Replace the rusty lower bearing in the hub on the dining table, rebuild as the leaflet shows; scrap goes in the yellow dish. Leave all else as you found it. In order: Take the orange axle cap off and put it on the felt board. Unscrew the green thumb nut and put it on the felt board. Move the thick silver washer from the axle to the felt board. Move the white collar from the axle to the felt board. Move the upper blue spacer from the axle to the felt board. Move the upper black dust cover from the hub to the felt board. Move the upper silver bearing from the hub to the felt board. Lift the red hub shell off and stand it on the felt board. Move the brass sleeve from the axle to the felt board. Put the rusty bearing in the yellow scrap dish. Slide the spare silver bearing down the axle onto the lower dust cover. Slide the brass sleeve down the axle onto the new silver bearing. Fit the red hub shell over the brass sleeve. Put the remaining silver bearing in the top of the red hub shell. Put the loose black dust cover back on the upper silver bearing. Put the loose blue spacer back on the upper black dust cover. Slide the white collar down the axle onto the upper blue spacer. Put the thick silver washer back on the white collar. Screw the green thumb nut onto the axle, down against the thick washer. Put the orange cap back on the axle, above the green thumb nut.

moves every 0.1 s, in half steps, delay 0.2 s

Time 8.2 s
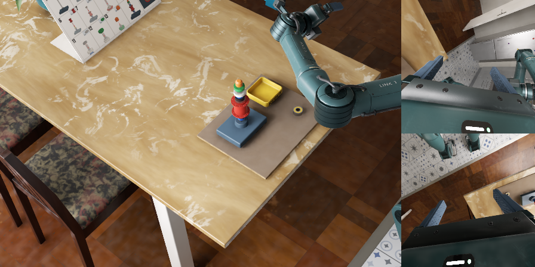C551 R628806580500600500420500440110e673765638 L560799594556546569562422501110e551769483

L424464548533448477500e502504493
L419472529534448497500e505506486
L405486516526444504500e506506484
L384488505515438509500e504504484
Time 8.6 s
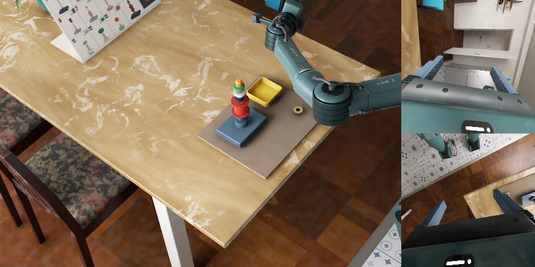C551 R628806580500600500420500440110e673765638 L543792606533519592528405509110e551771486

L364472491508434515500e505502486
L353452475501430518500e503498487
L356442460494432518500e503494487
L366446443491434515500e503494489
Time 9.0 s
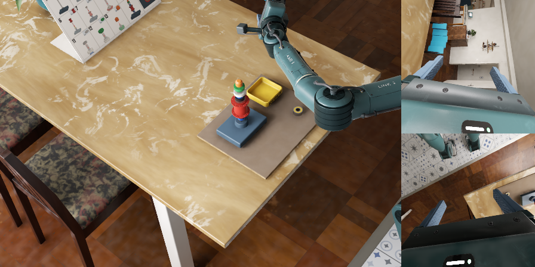C551 R628806580500600500420500440110e674765638 L517788606487510599530406513110e551772483

L374458425484434508500e503496489
L391466414480440501500e503498489
L415480408474446494500e504494491
L432492404470452489500e502492493
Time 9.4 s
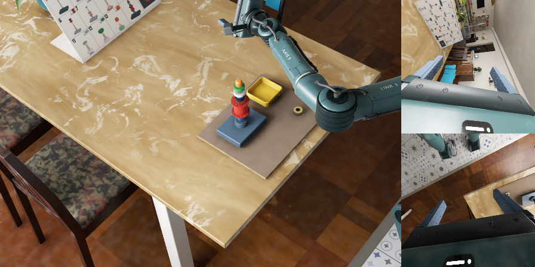C551 R628806580500600500420500440110e673765638 L489778593441515580525410535110e552770481

L451500403469458483500e502496493
L465516402469462477500
L475538401470460471500
L479556400473454466500
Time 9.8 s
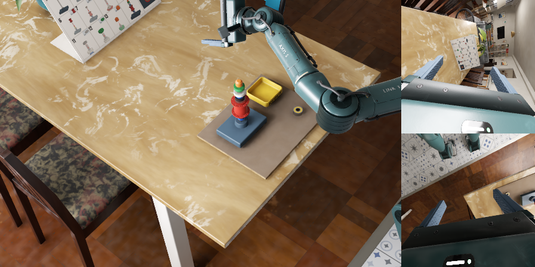C551 R628806580500600500420500440110e673765638 L475778573422538550499419559110e553769479

L485568407481444457500
L494568436504434451500
L503556479528432456500
L508546508538434463500
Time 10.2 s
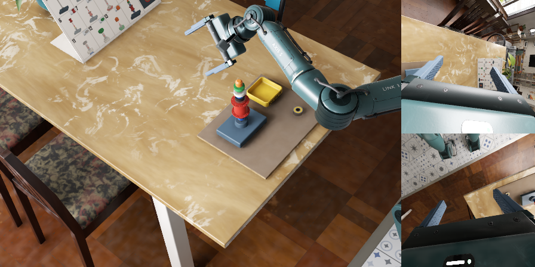C551 R628806580500600500420500440110e673765638 L471790552426566514454436561110e552768481

L511540518537436468500
L516536521533438469500
L520534522532440471500
L522532523528440472500
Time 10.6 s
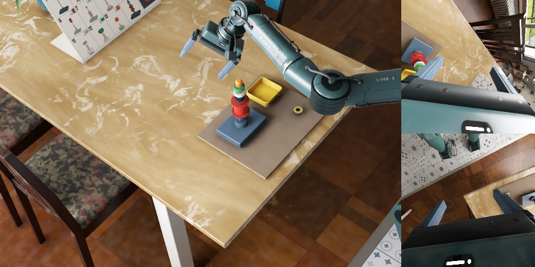C551 R628806580500600500420500440110e673765638 L473801553445583502417445511110e549768492

L524530523524442473500e497496546
L527526524520444474500
L529522524516446475500
L531522523514450476500
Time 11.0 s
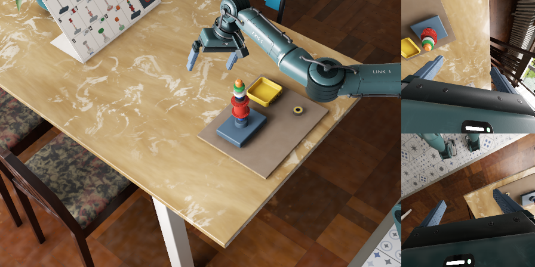C551 R628806580500600500420500440110e673765638 L479808559464593500413466463110e549769503

L531522523513454478500
L530520521510456481500
L528516522508458482500e504498530
L528514520506462482500e503494528
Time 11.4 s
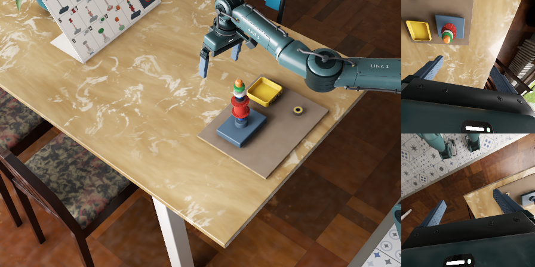C551 R628806580500600500420500440110e673765638 L485813564482598500429487431110e549770511

L523512517504466484500
L520510513503468487500
L516506513501472489500
L508504508500476494500
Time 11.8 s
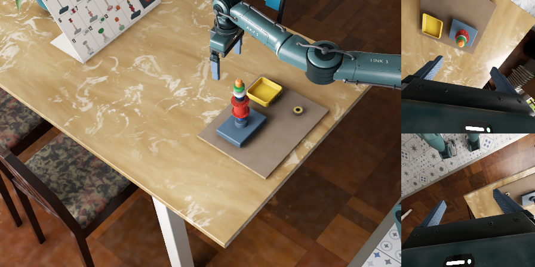C551 R628806580500600500420500440110e673765638 L491816568495600500451498413110e550770517

L505502505501478496500
L503502503500482498500
L499500502500486500500
L499500502498490500500
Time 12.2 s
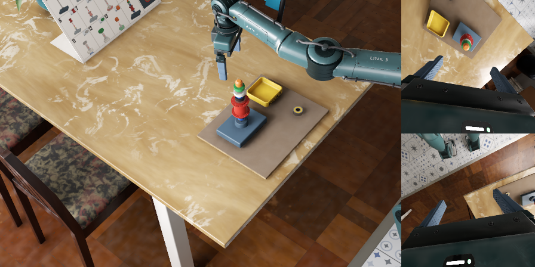C551 R628806580500600500420500440110e673765638 L493817569500600501468501405110e550770521

L500498502500494500500
L500500500500496500500
hold
hold
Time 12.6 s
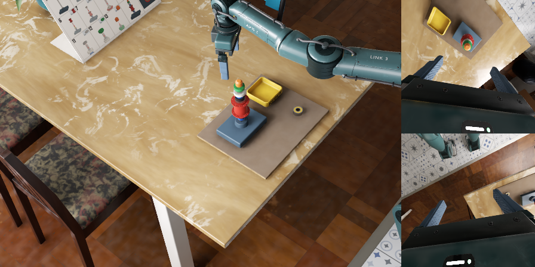C551 R628806580500600500420500440110e673765638 L493817570500600500474500403110e551770522

hold
L509516502500502500460
Re500500498 L517536502500502500460e493514473
L521558501500502500460
L520572499500500500460
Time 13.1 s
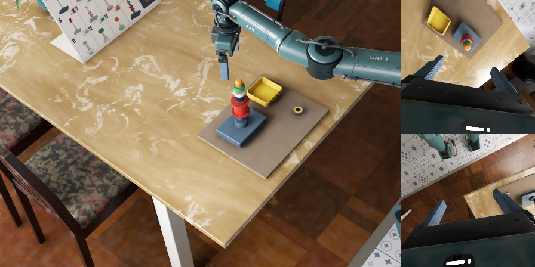C551 R628806580500600500420500440110e673765638 L493818570500600500474500403110e550771521

L516572500500500500460
L511560501500500500460
L506542500500500500465
L502526500
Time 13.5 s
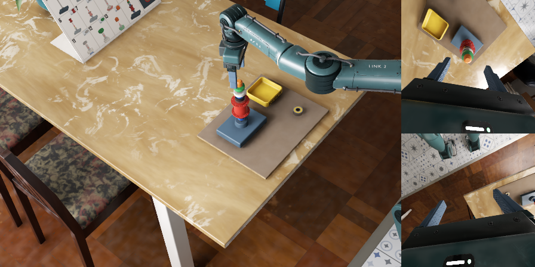C551 R628806580500600500420500440110e674765638 L497832570500600500474500404074e549777515

L500512500
hold
hold
hold
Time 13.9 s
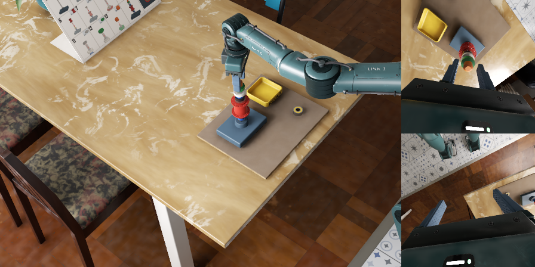C551 R628806580500600500420500440110e674765638 L498839570500600500474499404039e549780515

hold
hold
hold
L500500500500500500461
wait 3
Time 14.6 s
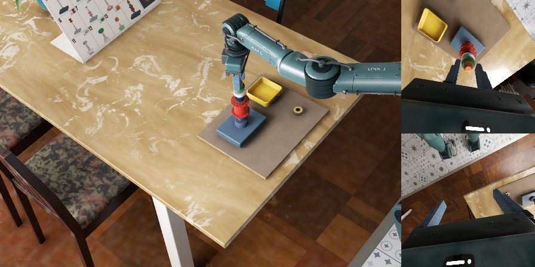C551 R628806580500600500420500440110e674765638 L498838570500600500474500404030e549780515

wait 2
L500498500
L500494500
L500484500502498500500
L500468500
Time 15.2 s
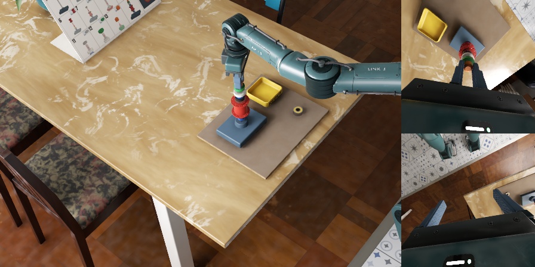C551 R628806580500600500420500440110e674765638 L498838570500600499474499404020e549780515

L506464492
L518474481
L531482461e494490436
L547492441500500498500e499490407
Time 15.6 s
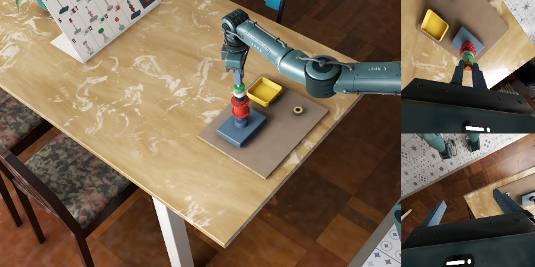C551 R628806580500600500420500440110e674765638 L499833570500600500474500403020e549778513

L560504427
L565516422
L561530425
L557550432
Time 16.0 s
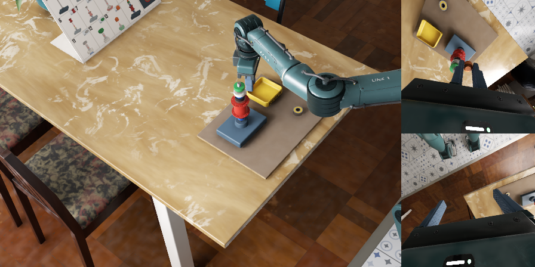C551 R628806580500600500420500440110e674765638 L508831558499600500474500403020e549776495

L546570447
L533588461
L522598474
L513600484
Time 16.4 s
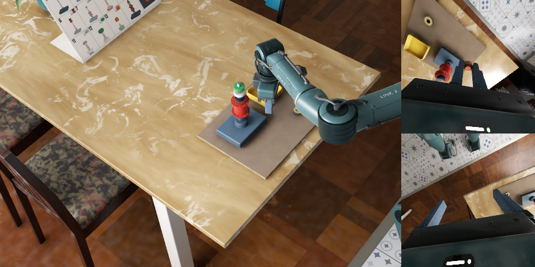C551 R628806580500600500420500440110e674765638 L520841544499600500474500403020e554778477

L508602490
L507602494e494524524
L503600495e493524529
L501598498
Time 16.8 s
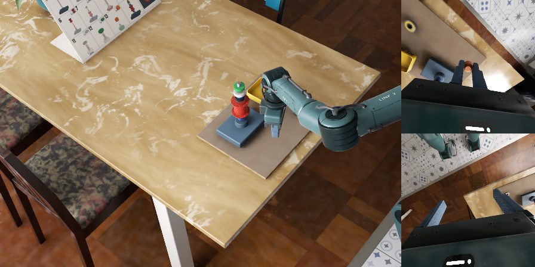C551 R628806580500600500420500440110e674765638 L523863540500600500474500403020e554782476

L501586498
L500568498500502500500
L500544498
L500522500
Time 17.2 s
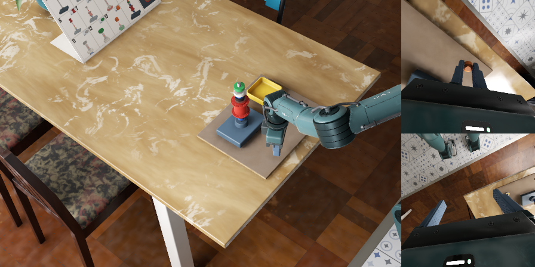C551 R628806580500600500420500440110e674765638 L524884539500600500475500403020e553789483

L500508500
L500506500
hold
hold
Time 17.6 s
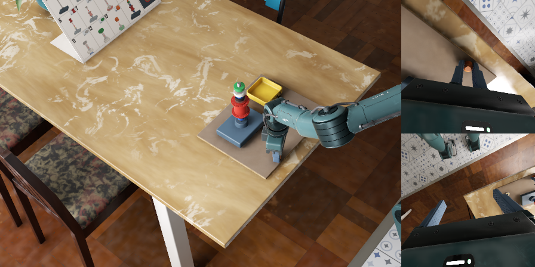C551 R628806580500600500420500440110e674765638 L524890539500600500474500403020e553791485

L500506500500500500533
hold
hold
hold
hold
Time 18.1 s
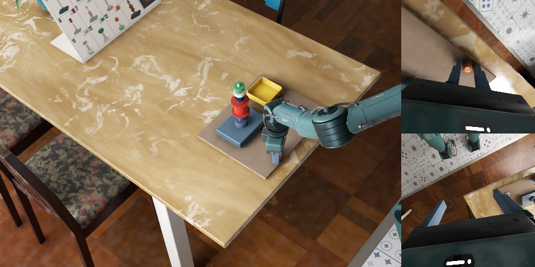C551 R628806580500600500420500440110e674765638 L523890538500600499474499403033e553791485

hold
L501488506
L499466504
L496438499
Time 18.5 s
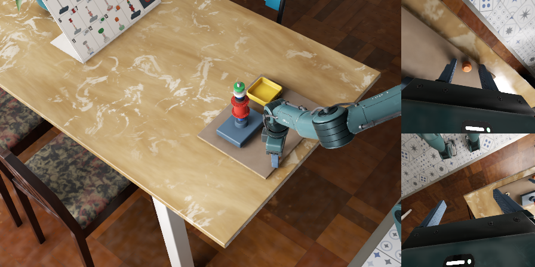C551 R628806580500600500420500440110e674765638 L523890538500600500474500403052e553791485

L500416500
L499404502
L497400503500504498500
L496398507500508498500
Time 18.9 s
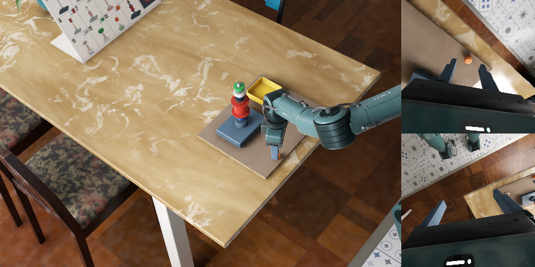C551 R628806580500600500420500440110e674765638 L523878539500600500474500403053e553786480

L492398510500510500500
L486400516500516500500
L479402524500524498500e493476512
L471414538500538498500
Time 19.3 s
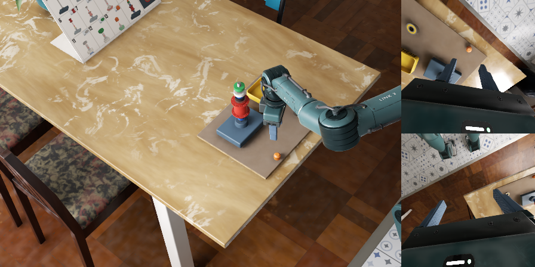C551 R628806580500600500420500440110e674765638 L522856540500600500469500405053e554780475

L458430554500554498500
L448452563500566500500
L441472569500572500500
L442488571500576500500
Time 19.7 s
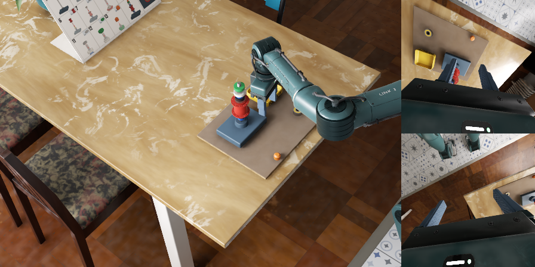C551 R628806580500600500420500440110e674765638 L516837548501600500443500418053e552777482

L442504573500576500500
L448522563500566500500
L462540545500548502500
L478546526500530502500
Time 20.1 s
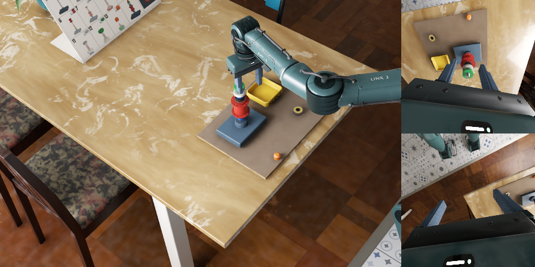C551 R628806580500600500420500440110e674765638 L504833563501600500408501460053e549778503

L488538511500514502500
L495522503
hold
L500502500
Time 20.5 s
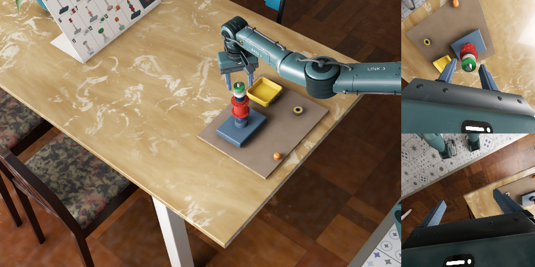C551 R628806580500600500420500440110e674765638 L498842570501600500401501484053e550781516

hold
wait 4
L500500500500500500460
L500500500500500500460
L500500500500500500460
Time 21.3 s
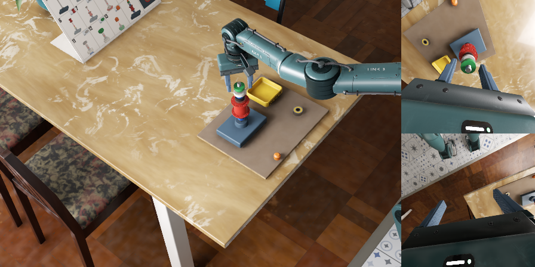C551 R628806580500600500420500440110e674765638 L498843570500600500401500484053e550782516

L500500500500500500462
hold
hold
L500500500500478500500
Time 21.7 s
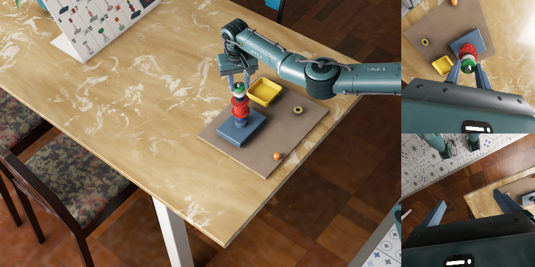C551 R628806580500600500420500440110e674765638 L498843570500600500401500484033e550782516

L500500500500436500500e500492500
L500500500499406502500
L500500500499398502500
L500500500500398502500
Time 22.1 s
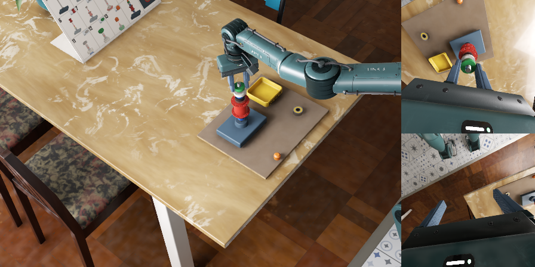C551 R628806580500600500420500440110e674765638 L498843570500600500407500463032e550781516

L500500500499396502500
L500500500499396502500
L500500500499398502500
L500500500499398502500e500498500
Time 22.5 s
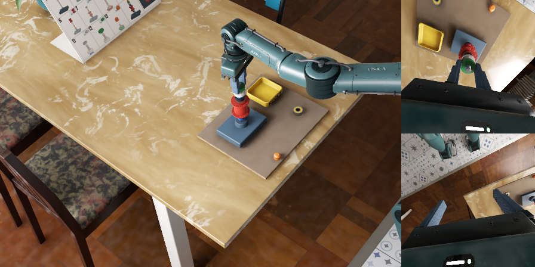C551 R628806580500600500420500440110e674765638 L498843570501600500458500409031e550781516

L500500500497398505500
L500500500497398503500
L500500500499398502500
L500500500499398502500e500496498
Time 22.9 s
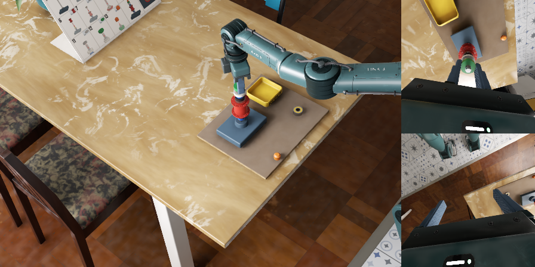C551 R628806580500600500420500440110e674764638 L498843570501600501533500406031e550782516

L500500500499398502500
L500500500499398502500
L500500500499398502500
L500500500499398502500
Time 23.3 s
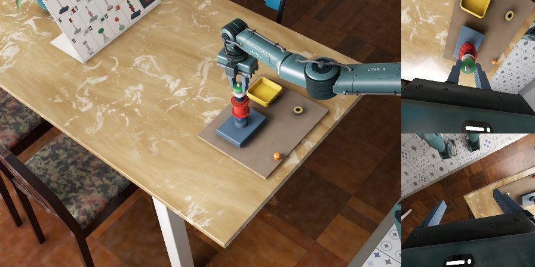C551 R628806580500600500420500440110e674765638 L498843570501600501589500455031e550782516

L500500500499398502500e500496500
L500500500499422502500
L500500500499462502500
hold
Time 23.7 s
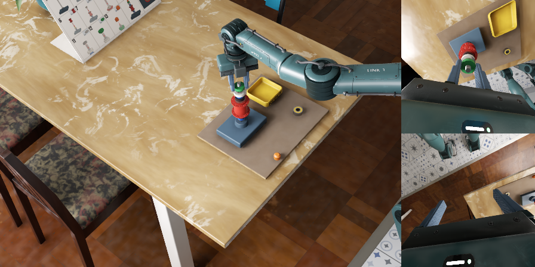C551 R628806580500600500420500440110e674765638 L498843570501600501596499530031e550782516

hold
L500500500498500500513
hold
hold
